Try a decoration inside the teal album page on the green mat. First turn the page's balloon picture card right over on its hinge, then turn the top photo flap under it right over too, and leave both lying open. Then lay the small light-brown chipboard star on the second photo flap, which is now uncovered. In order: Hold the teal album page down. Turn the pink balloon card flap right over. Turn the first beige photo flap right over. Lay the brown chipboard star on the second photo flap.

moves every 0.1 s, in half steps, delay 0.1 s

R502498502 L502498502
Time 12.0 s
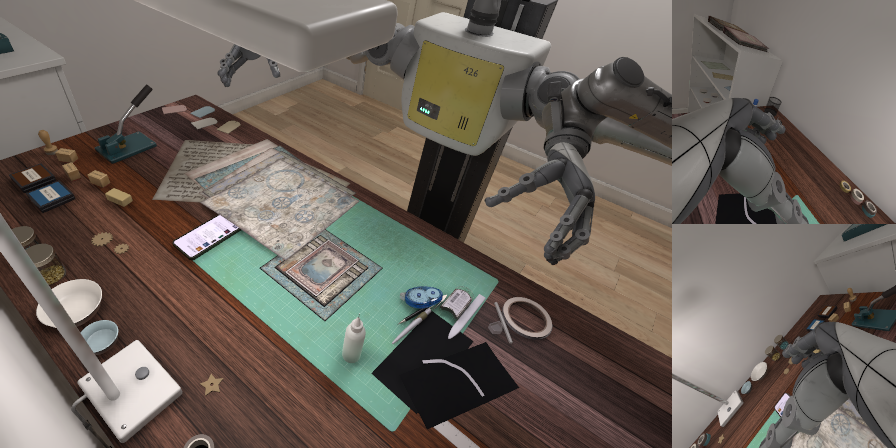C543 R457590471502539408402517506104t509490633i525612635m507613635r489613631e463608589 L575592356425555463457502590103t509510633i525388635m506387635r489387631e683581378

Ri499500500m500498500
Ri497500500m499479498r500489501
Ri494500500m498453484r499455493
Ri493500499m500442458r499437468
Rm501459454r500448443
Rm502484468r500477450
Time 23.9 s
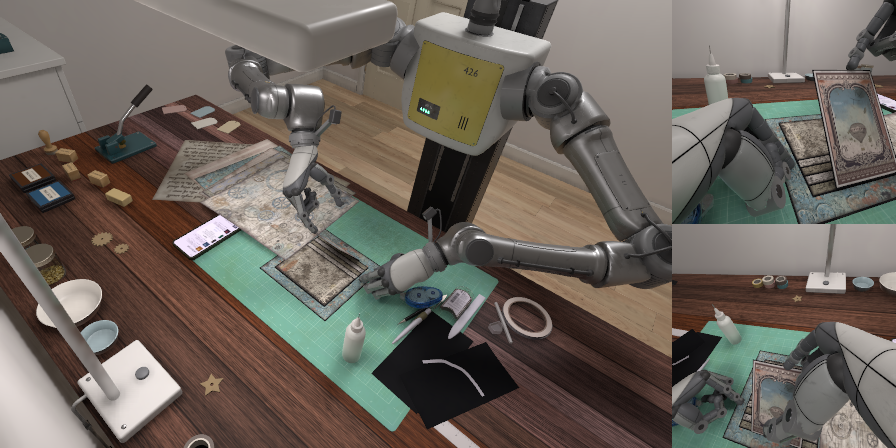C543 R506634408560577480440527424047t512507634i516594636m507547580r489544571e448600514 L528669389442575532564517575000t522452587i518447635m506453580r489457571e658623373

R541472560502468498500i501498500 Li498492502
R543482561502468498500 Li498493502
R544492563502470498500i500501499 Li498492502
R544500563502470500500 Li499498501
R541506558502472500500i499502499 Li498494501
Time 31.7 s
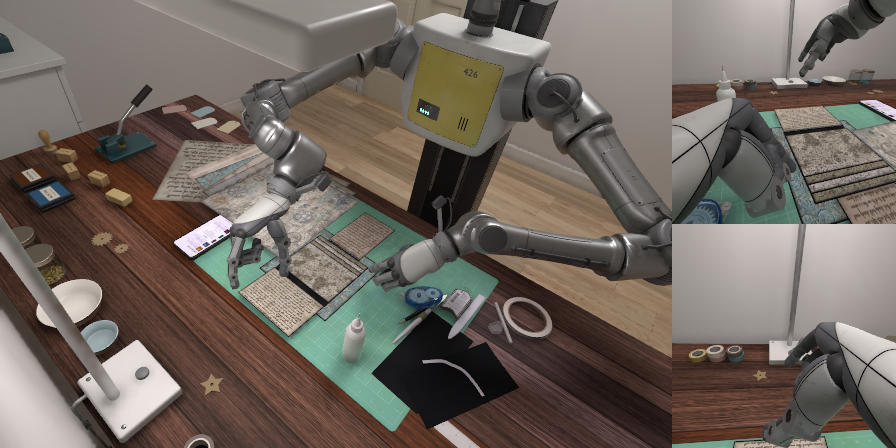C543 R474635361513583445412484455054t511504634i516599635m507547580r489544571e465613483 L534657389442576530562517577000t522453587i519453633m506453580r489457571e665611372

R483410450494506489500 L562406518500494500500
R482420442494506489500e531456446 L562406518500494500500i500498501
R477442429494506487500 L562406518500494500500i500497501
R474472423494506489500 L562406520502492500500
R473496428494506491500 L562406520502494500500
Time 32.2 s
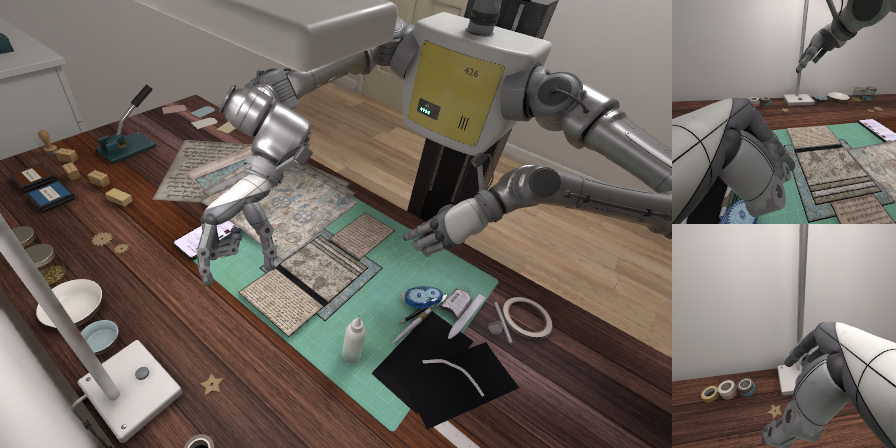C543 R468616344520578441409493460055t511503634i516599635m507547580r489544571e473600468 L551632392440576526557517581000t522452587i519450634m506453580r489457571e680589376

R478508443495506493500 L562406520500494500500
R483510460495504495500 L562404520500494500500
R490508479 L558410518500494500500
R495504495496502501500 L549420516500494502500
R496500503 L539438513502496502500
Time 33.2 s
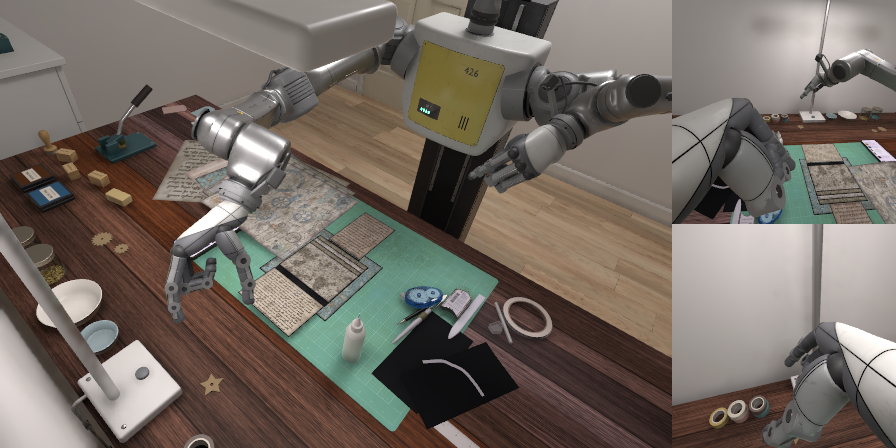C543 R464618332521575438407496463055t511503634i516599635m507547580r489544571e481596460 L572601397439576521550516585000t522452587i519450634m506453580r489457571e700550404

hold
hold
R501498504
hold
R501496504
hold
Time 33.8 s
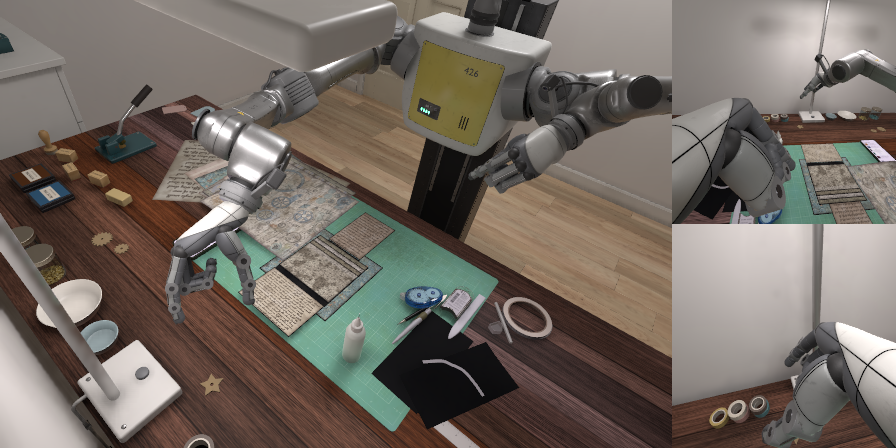C543 R464618332521575438407496463055t511503634i516599635m507547580r489544571e481596460 L572601397438576522550516585000t522452587i519450634m506453580r489457571e700549405

hold
hold
hold
R499504504e505508495 L500504502e499516492
R501514504e505520495 L500516502e499528492
R501528504e505530495 L499528504e499538492
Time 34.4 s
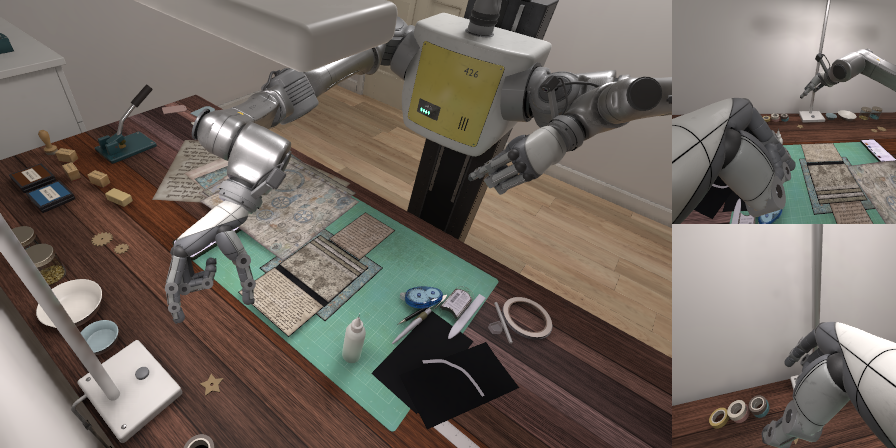C543 R464619332521575438407496463055t511503634i516599635m507547580r489544571e481598460 L572602397438576522550516585000t522452587i519450634m506453580r489457571e700551404

R501538504e505538495 L499538504e497544492
R499546504e506544497 L500546502e496550490
R501550504e506546497 L500550502e496550490
R501544504e505542495 L501546504e497548492
R501540504e505540495 L501542504e497546494
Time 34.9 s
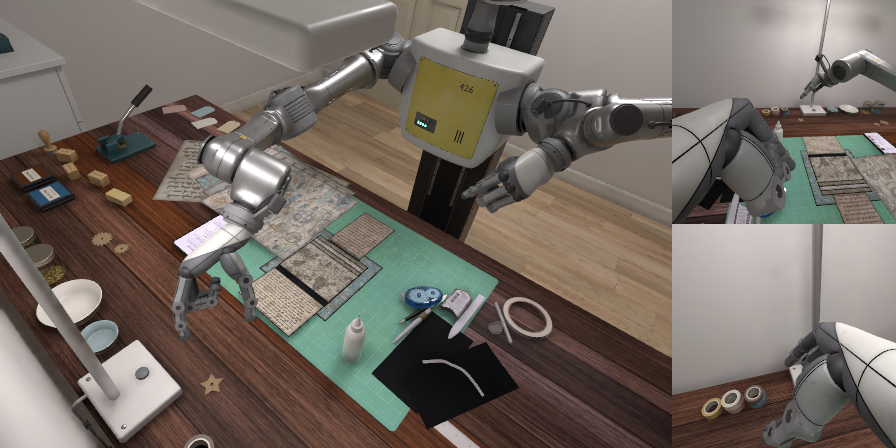C543 R464632332521575438407496463055t511503634i516599635m507547580r489544571e481610460 L572615397438576522550516585000t522452587i519450634m506453580r489457571e700563404

R499538504e505540495 L501538504e497546494
R501536504e505538495 L501536504e499546494
R501534504e505536495 L498536502e497544494
R501540504e505540495 L498542502e497546492
R499540504e505542495 L500542502e499548494
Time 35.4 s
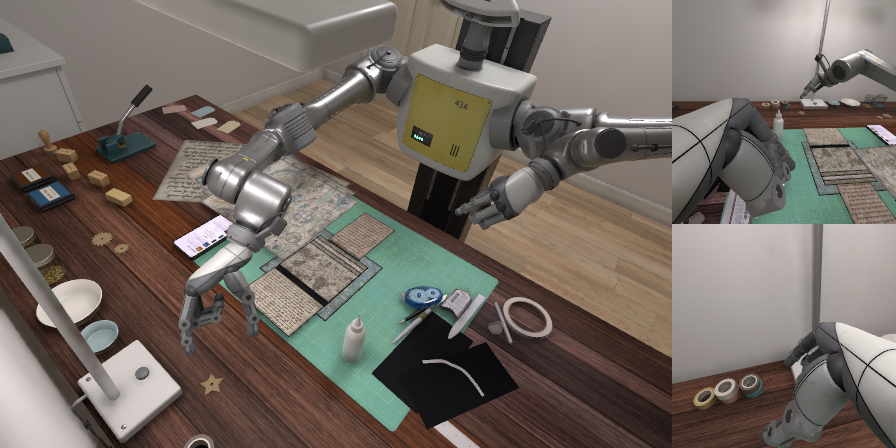C543 R464642332521575438407496463055t511503634i516599635m507547580r489544571e481621460 L572626397438576522550516585000t522452587i519450634m506453580r489457571e700573403

R500540502e505540495 L501538504e499548496
R500538502e505540495 L501538504e499546496
R501540504e505542495 L501542504e497548494
R501540504e506542497 L500542502e499548494
R501538504e505540495 L500538502e499546494
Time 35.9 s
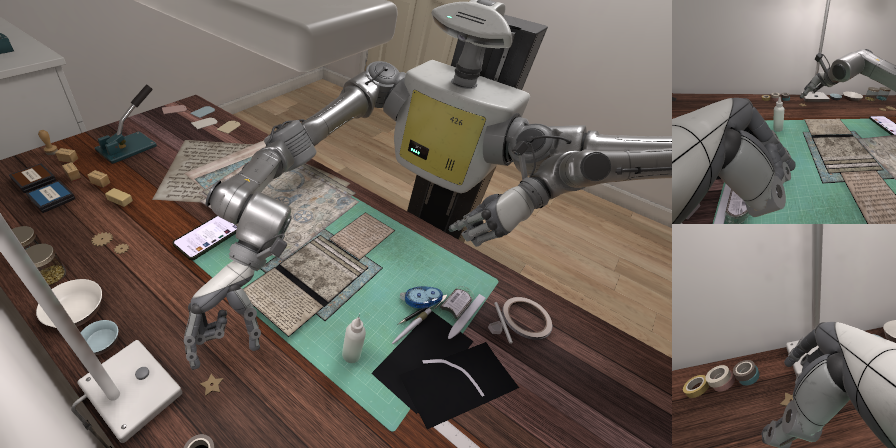C543 R464654332521575438407496463055t511503634i516599635m507547580r489544571e481632460 L572637397438576522550516585000t522452587i519450634m506453580r489457571e700585403

R501536504e505538495 L500536502e497544494
R501536504e505536495 L500536502e497542494
R498532502e505534495 L498532502e497540496
R498520502e505528495 L499520504e500536502
R501508504 L501508504
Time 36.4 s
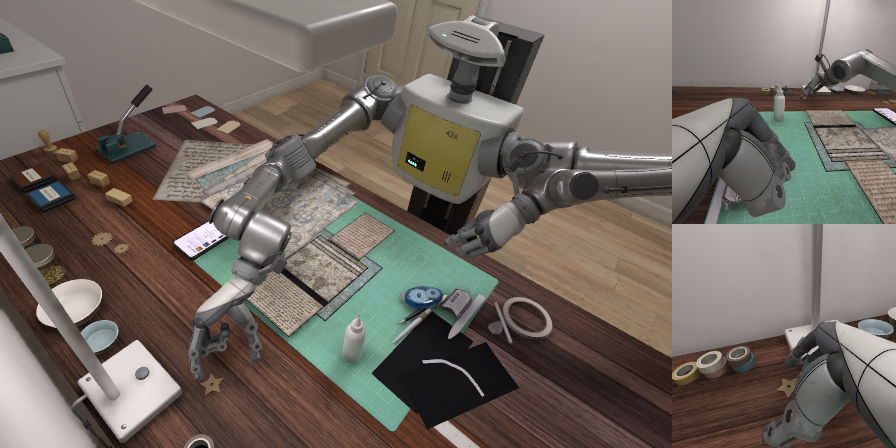C543 R464663332521575438407496463055t511503634i516599635m507547580r489544571e481641460 L572646397439576522550516585000t522452587i519450634m506453580r489457571e700594404

hold
R501496504
hold
hold
R496502499t500501500i500497500
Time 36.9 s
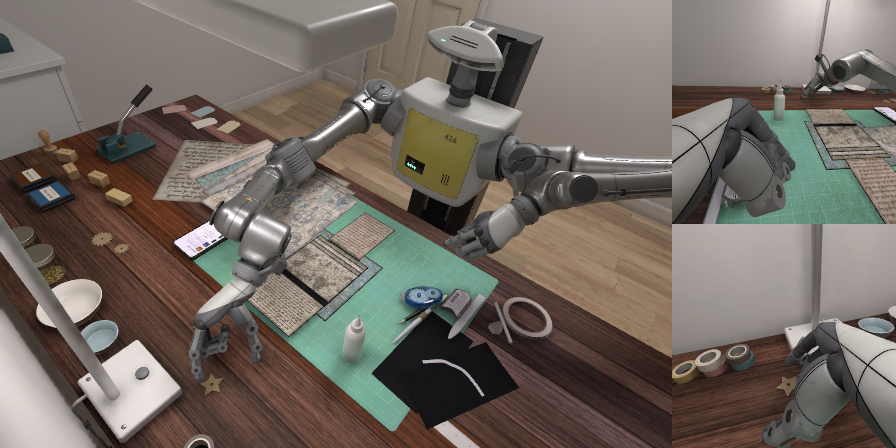C543 R464663332521575438407496463055t511503634i516599635m507547580r489544571e481642460 L572646397438576522550516585000t522452587i519450634m506453580r489457571e700595404

R491506494t501505500i500494499
R488510490t502508496i500491495
R485514486t502510493i499490492
R485516486500502500500t503510490i500490490
R486516488t502509492i500496495
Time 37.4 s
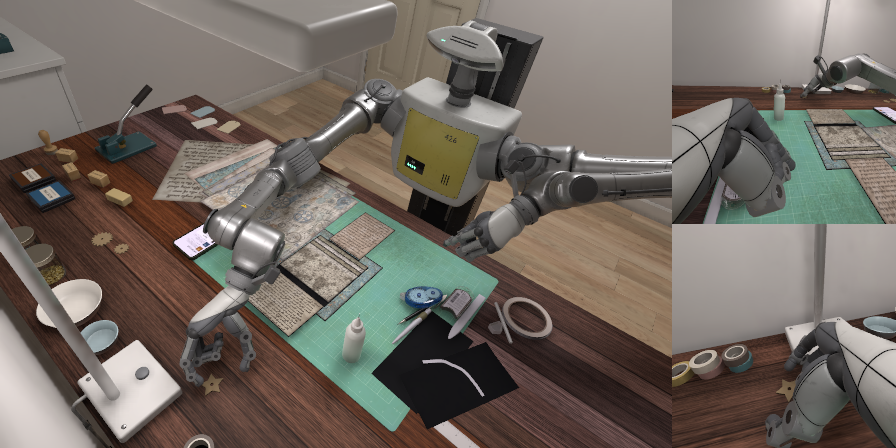C543 R460666329522576438407496463035t513515627i516585627m507547580r489544571e485639456 L572646397438576522550516585000t522452587i519450634m506453580r489457571e700595404

R488518490t501503496i500496497
R489522494t500501498i500496499
R496518499500500500500t500500499
R496512503t500502499
R498508502t500503500
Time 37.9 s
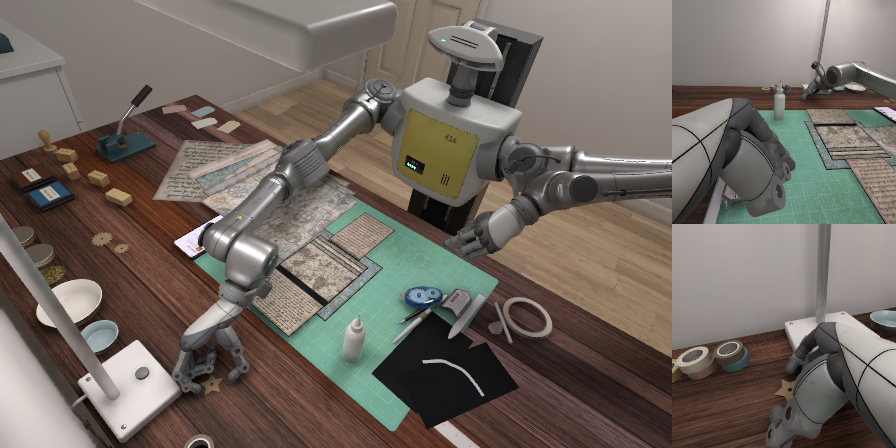C543 R458671327521576438407496463028t515519622i517578624m507547580r489544571e490638453 L572646397438576522550516585000t522452587i519450634m506453580r489457571e700595404

R500506502t500501501i500499500
Rt500502500i500502500
R501504504
Ri499504500
hold
Rt500502501i500500501
Rt501505501i501496501
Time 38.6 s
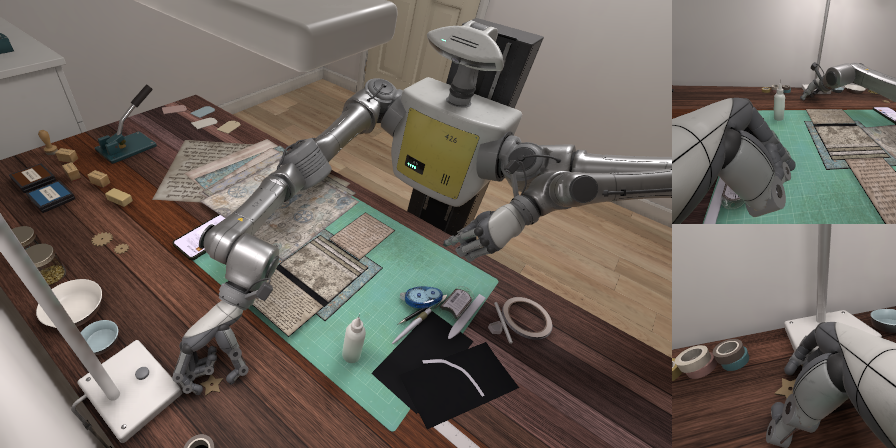C543 R458671326521576438407496463025t515522622i517578623m507547580r489544571e491638453 L572646397438576522550516585000t522452587i519450634m506453580r489457571e700595404

hold
Rt501505500i501495500
Rt501505500i500494500
Rt501505500i500494500
Rt501504500i501494500
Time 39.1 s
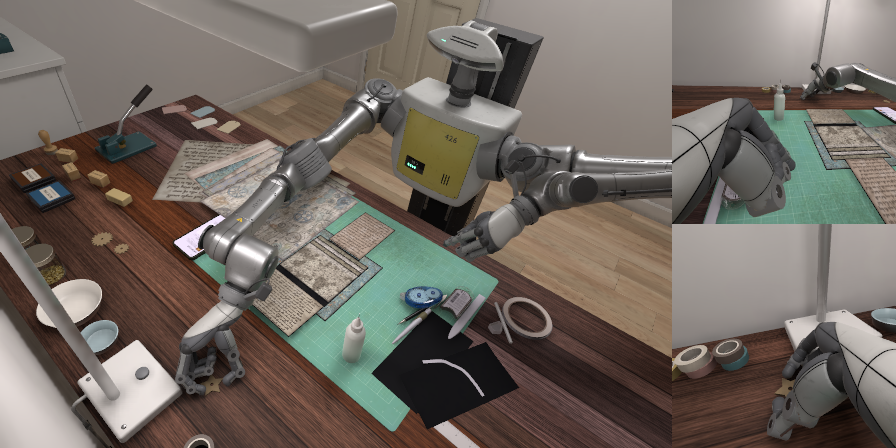C543 R458672326521576438407496463014t516529622i518570624m507547580r489544571e491637453 L572646397438576522550516585000t522452587i519450634m506453580r489457571e700595404

Rt501504500i501494499
Rt501504501i501494500
Rt500504501i500495500
Rt501504500i500495500
Rt500502499i500498498
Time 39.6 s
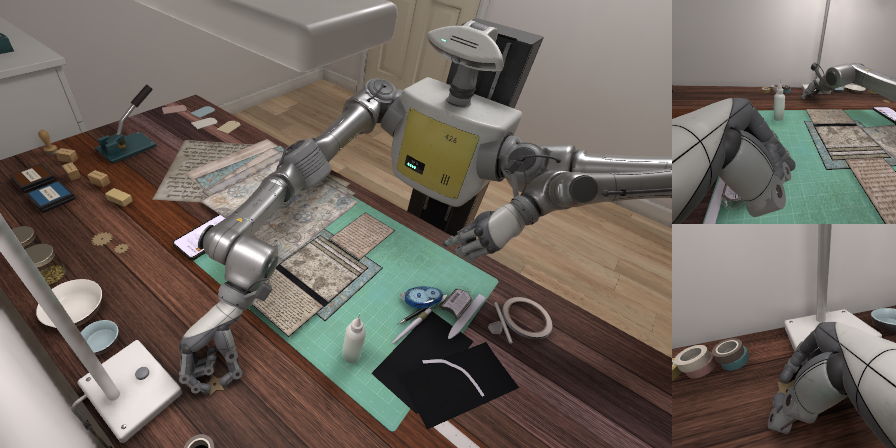C543 R458672326521576438407496463007t517533623i519564625m507547580r489544571e491638453 L572646397438576522550516585000t522452587i519450634m506453580r489457571e700595404

Rt500505498i501495497m500500497r500500497
R501502506t500505498
Rt500506499i501494498m500500496r500500497
Rt500505499m500500497r500500497
Rt500505499i501494497m500500497r500500497
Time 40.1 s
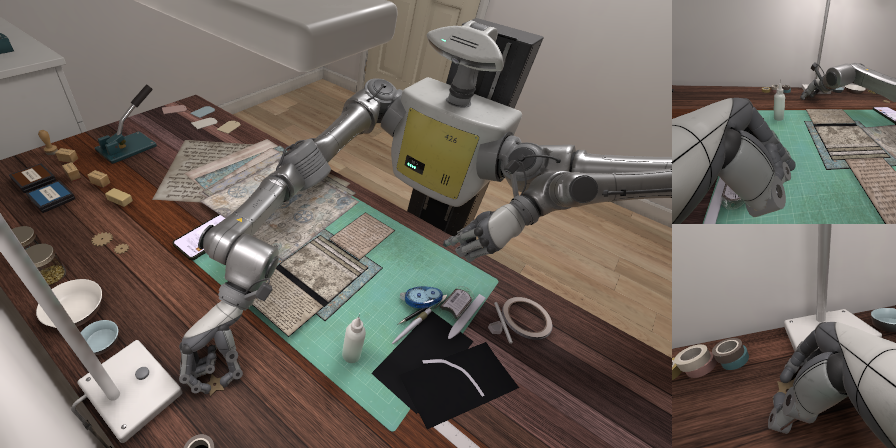C543 R458672326521576438407496463007t517533622i519564625m507547576r489544567e490638453 L572646397438576522550516585000t522452587i519450634m506453580r489457571e700595404

Rt500505499m500500497r500500497
hold
Rt500505499m500500497r500501497
R499496504e508492497 L500492502e499498494
R499484504e508482497 L500482502e499488494
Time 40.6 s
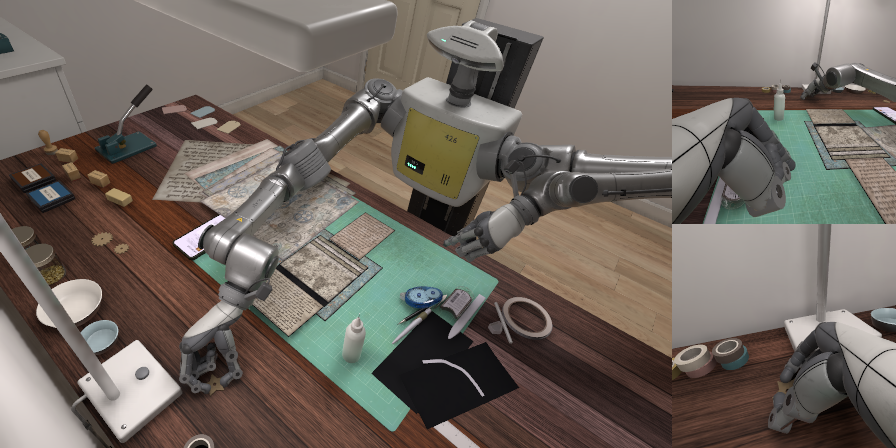C543 R458672326521576438407496463007t517533623i519564624m507547571r489545563e491638453 L572645397438576522550516585000t522452587i519450634m506453580r489457571e700595404

R501470504t500505499m500501499r500501499e506468497 L498470502e497476494
R503456506t500503499i500496499m500501500r500501500e504460497 L501460504e497466496
R501446506m500500501r500500502e504452497 L500448502e500458498
R501442506t500504498m500500502e506448497 L500442502e500456500
R501448506r500499502e506450497 L500450502e500460498
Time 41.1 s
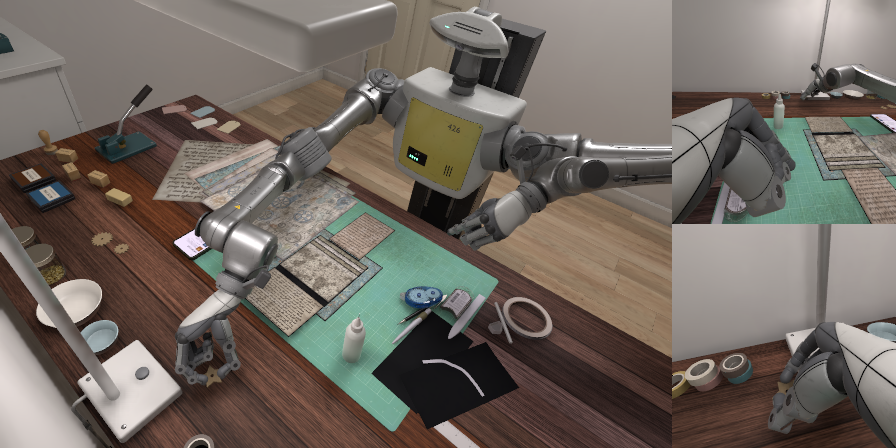C543 R458660326521576438407496463007t517533623i518564624m507548572r489545564e490627453 L572634397438576522550516585000t522452587i519450634m506453580r489457571e701584405

R503458504e506456497 L501458504e499464494
R501460504e506458497 L501460504e497464492
R501458506e506456497 L498456502e497462492
R501454506e504454497 L498454502e497462494
R501456506e506458497 L500458502e499464494
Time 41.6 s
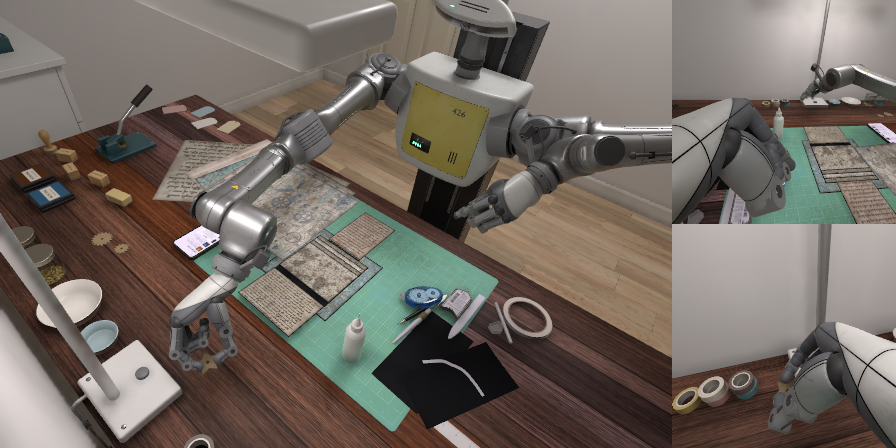C543 R458648326521576438407496463007t517533622i518564625m507548572r489545565e490616453 L572622397438576522550516585000t522452587i519450634m506453580r489457571e700573405

R501456506e506456497 L501458504e499462494
R503456506e506456497 L501458504e499462494
R501454506e507454495 L501458504e499462494
R501456506e507454495 L500454502e499462494
R501454504t500503499i501496497m500500501e507454495 L500454502e497462494
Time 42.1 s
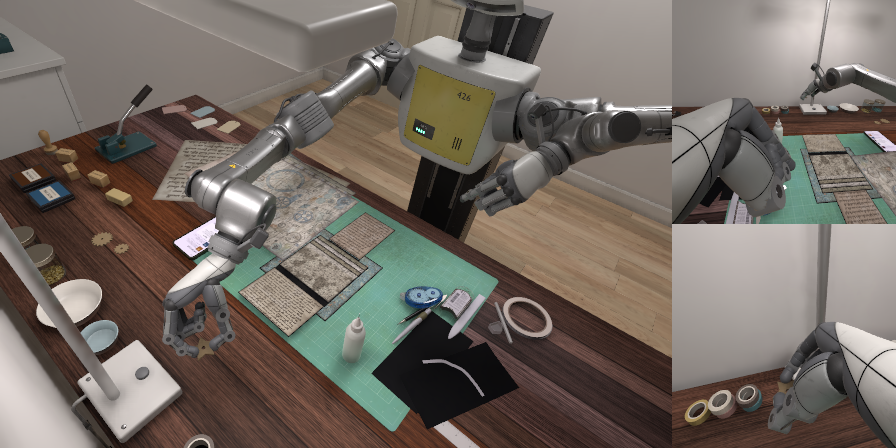C543 R458638326521576438407496463007t517533622i518564625m507548572r489545565e490605453 L572612397438576522550516585000t522452587i519450634m506453580r489457571e701562405

R501456506e506456497 L500456502e497462494
R501456506e506454497 L501456504e497462494
R501458506e506456497 L499458504e497464492
R501466506e508462497 L499468504e496468489
R501480506e508474497 L500482502e496480489
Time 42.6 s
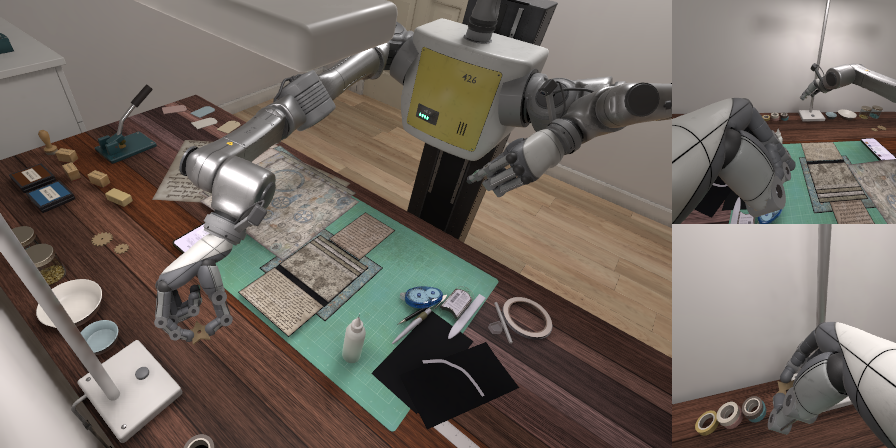C543 R458628326521576438407496463008t517532622i519564623m507548573r489545565e490594453 L572602397438576522550516585000t522452587i519450634m506453580r489457571e700551405

hold
hold
hold
hold
hold
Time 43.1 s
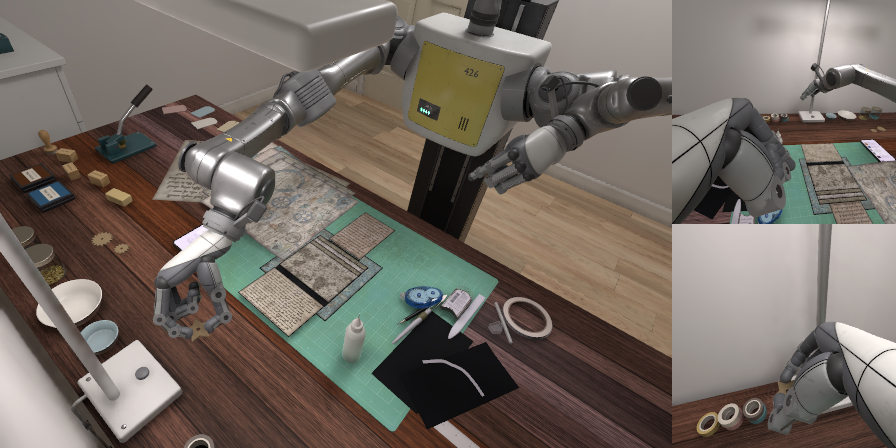C543 R458627326521576438407496463008t517532622i519564623m507548573r489545565e490593453 L572601397438576522550516585000t522452587i519450634m506453580r489457571e700550404

R512504524500498500500
R524514545500496500500
R534530569500492500500
R545536582500488498500
R552540588500486498500t500504499e443578579
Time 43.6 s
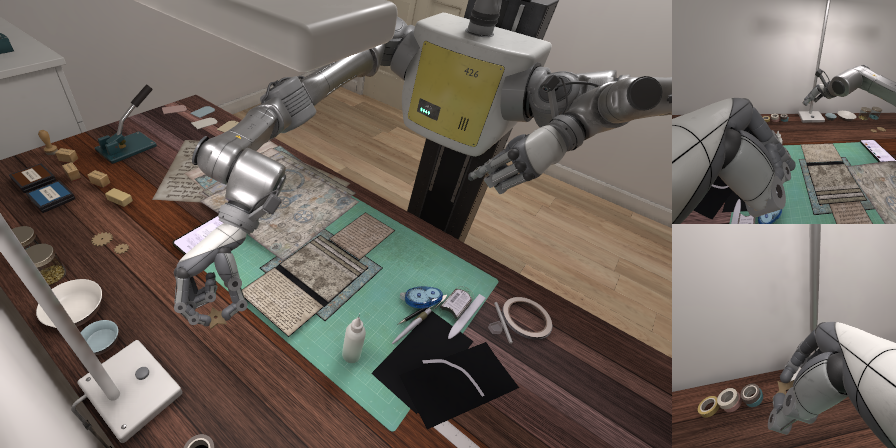C543 R465633338524576439409496459008t517532622i519564623m507548573r489545565e476608467 L572601397438576522550516585000t522452587i519450634m506453580r489457571e700550404

R554540588500486498500t500505499i501495499e455570577
R552540588500486500500t500505499m500500499r500500499e462562574
R552540588502486500500t500506498i501494498m500500498r500501498e468554571
R552540588502486498500t500506498e474550570
R552540586502486498500t500506498m500500498r500501498
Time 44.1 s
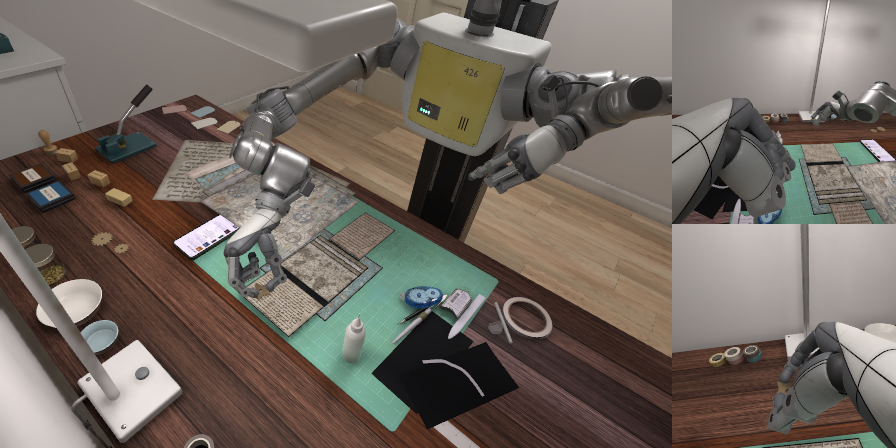C543 R479643360530575442414495449007t517533622i519564624m507548571r489545563e466624487 L572601397438576522550516585000t522452587i519450634m506453580r489457571e700550404

R550540587502486498500t500506498
R550540587502488500500t500506498
R550540587500488500500t500506498
R552544586500486498500t500506499e494540568
R549550583502486498500t500506499e498542567
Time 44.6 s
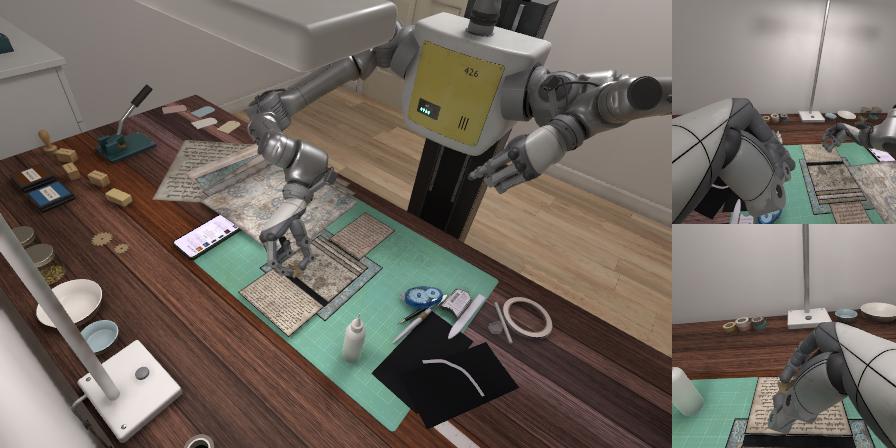C543 R494656384537575445420495440007t517533623i519564624m507548570r489546562e462634505 L572601397438576522550516585000t522452587i519450634m506453580r489457571e700550404

R544554578502488500500t500506498
R535554561502490500500t500506498
R526546542500492500500t500505498i501495497
R515536526500494500500t499504499i500495498
R509526517t499503499i500496498m500500501r500499502
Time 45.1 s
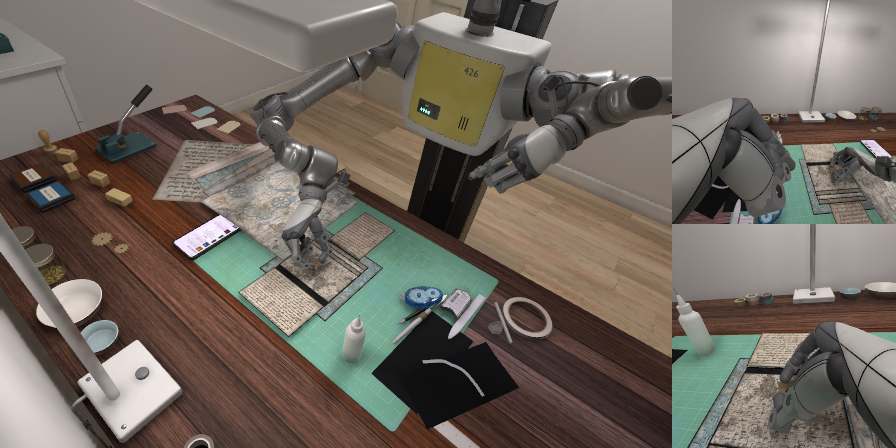C543 R501667396540576448424495435007t517533623i519564624m507548570r489546562e463642518 L572601397438576522550516585000t522452587i519450634m506453580r489457571e700550404

R504516510t499504499m500500502
R503508508500498498500t500504499m500500503r500499502
R501502504t500504499
Rt500504499r500500501
R500498502t500504498
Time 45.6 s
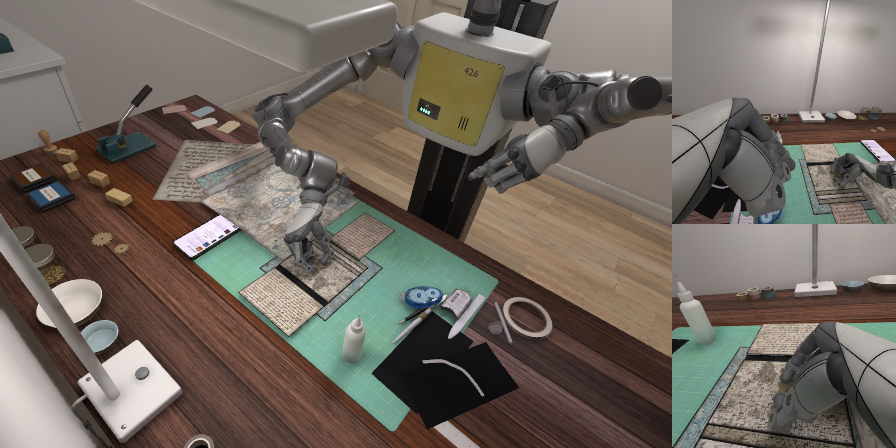C543 R502670397541575449425496434007t517533623i519564624m507548573r489545564e463643519 L572601397438576522550516585000t522452587i519450634m506453580r489457571e700550404

Rt500504498
Rt500503499i501497499
Rt500501500i500499499
Rt500500501i500501500
Rt500499500
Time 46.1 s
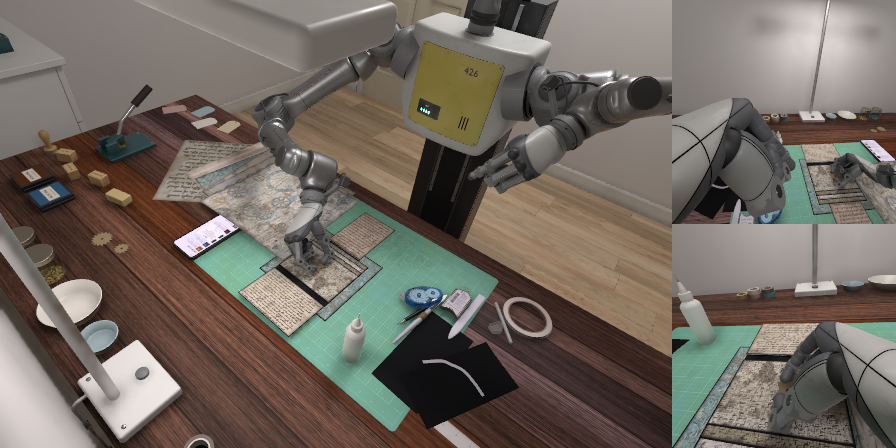C543 R502670397541575449425496434007t517533622i519564624m507548573r489545565e463643519 L572601397438576522550516585000t522452587i519450634m506453580r489457571e700550404

Rt500498500i500501500
Rt499496500i499506500m500500502r500499503
Rt499495500i499508500r500499504
Rt499497500m500501503r500499505
Rt500500499m500499505
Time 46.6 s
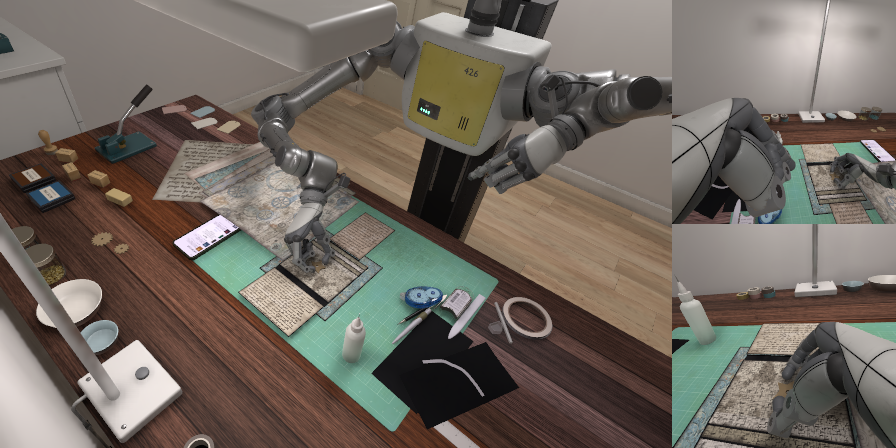C543 R502670397541575449425496434017t516528623i518572624m507548576r489544570e463643519 L572601397438576522550516585000t522452587i519450634m506453580r489457571e700550404

Rt500501500r500500502
Rr500500501
R499492504m500500501
R497482507
R492468512
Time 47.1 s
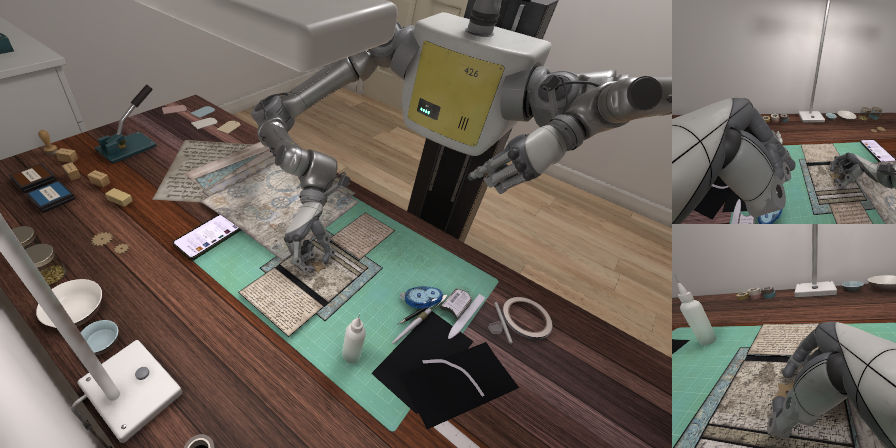C543 R502668397541575449425496434015t516529622i518573624m507547580r489544571e463642519 L572601397438576522550516585000t522452587i519450634m506453580r489457571e700550404

R485454517
R474440527
R466434536
R459432544
R457436546e471454546
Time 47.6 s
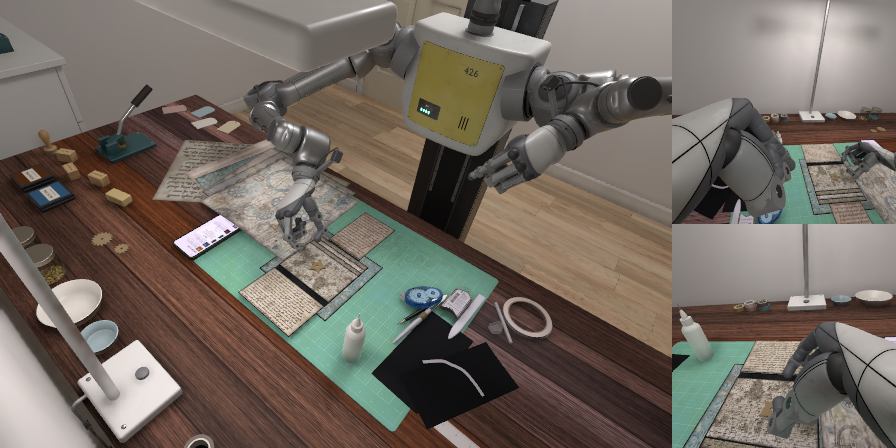C543 R494654405541575449425496434015t516529622i518573624m507547580r489544571e456632526 L572601397438576522550516585000t522452587i519450634m506453580r489457571e700550404

R461444543e479460542
R468454538
R476466527 L500498502
R483476517
R492488510
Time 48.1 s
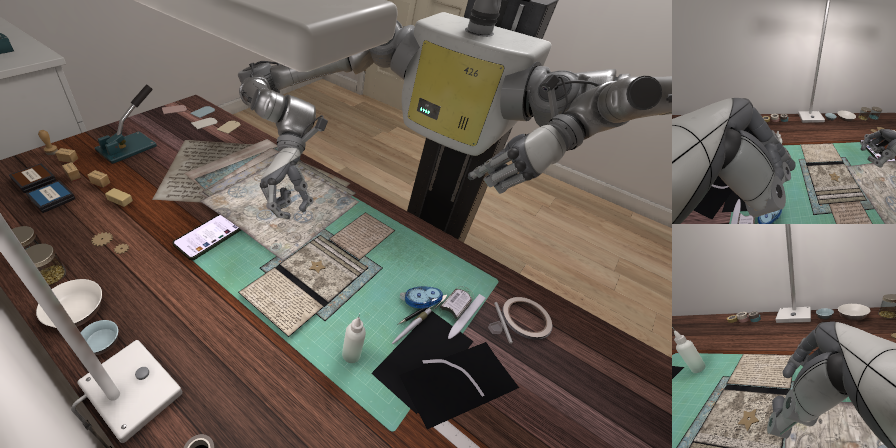C543 R487643413541575449425496434015t516529622i518573624m507547580r489544571e452623535 L572601397438576522550516585000t522452587i519450634m506453580r489457571e700550404

hold
hold
R502498502
hold
hold
